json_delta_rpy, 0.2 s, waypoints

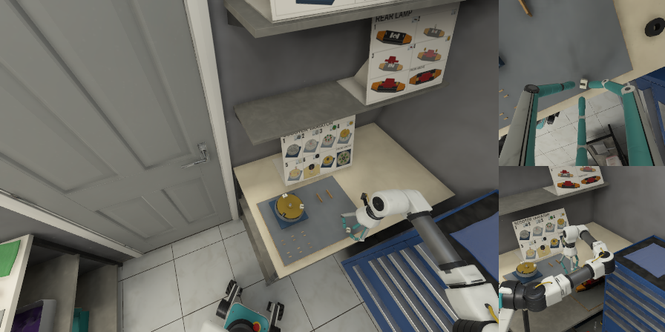R 598 -291 50, 0 0 -100, -21 -98 0, 32, tips 0 -22 199, 19 12 200, -20 11 200. Base. Camera 184 19 919, 53 23 -82, 39 -92 -1

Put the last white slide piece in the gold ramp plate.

{"arm": {"position": {"x": 5.8, "y": 6.8, "z": 8.0}, "rotation": {"roll": 0.1, "pitch": 0.0, "yaw": 17.5}, "thumb": {"thumb_x": 0.0, "thumb_y": -0.7, "thumb_z": -0.2}, "index": {"index_x": -0.2, "index_y": 0.0, "index_z": 0.0}, "middle": {"middle_x": -0.1, "middle_y": 0.3, "middle_z": -0.1}}, "base": {"forward": 0.0, "left": -0.1, "turn_left": 0.0}}
